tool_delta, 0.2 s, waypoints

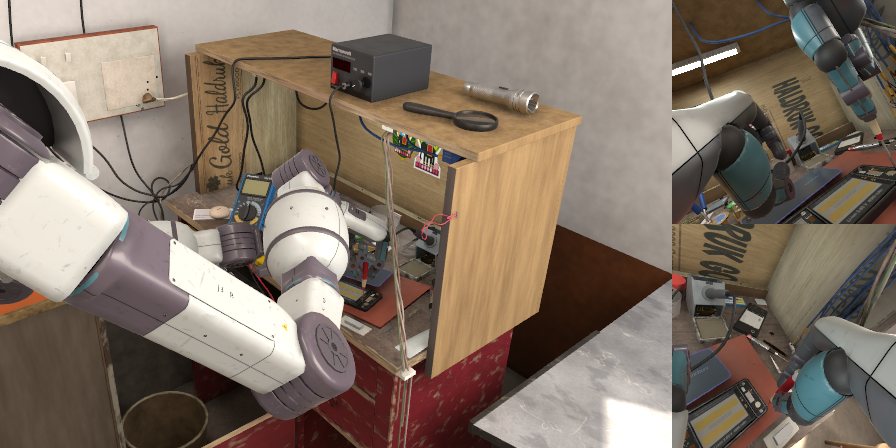R 79 730 1162, 6 100 4, 99 -6 -10, 0, tips 22 44 152, 24 70 155, 9 56 79. L 44 765 1286, 73 65 21, -57 75 -34, 0, tips 24 -45 133, 27 -72 136, 9 -54 92. Base. Camera 1592, 1 47 88, 100 -3 0

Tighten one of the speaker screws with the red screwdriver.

R500501500502504445500t502514496i502486495m500500500 L501500500500500500500t500500500i500500500m500500500 B500500500
